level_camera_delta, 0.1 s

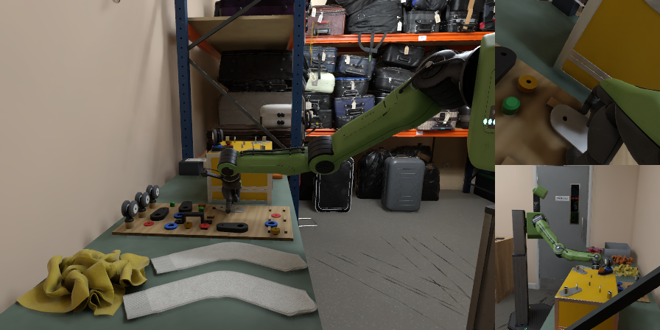R -68 378 1034, -1 100 1, 6 -1 100, 36, tips 13 11 112, 15 82 113, 6 44 74, -10 40 66. Base. Camera 391, 0 20 98, 100 0 0

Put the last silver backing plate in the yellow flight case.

R501503501501500500492t503505495i501495494m500500499r500500500 B500500500
